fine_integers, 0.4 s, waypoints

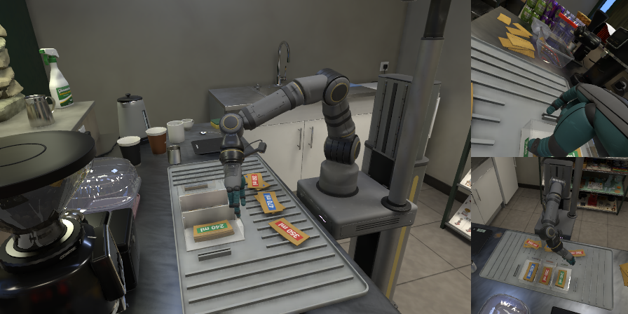R 483 220 89, -14 13 -98, 46 88 5, 28, tips 13 11 104, 13 67 105, 5 37 62. Base. Camera 632 835 509, -20 -89 -40, -97 24 -3
48273,21988,8872,-7046,-28842,-1454,2846,1263,1093,10418,1260,6737,10491,547,3660,6204,0,0,0

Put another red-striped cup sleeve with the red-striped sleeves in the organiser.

39090,24207,5714,-13835,-24625,-2813,2889,1274,1055,10418,1262,6762,10492,548,3661,6216,1,-4,-2
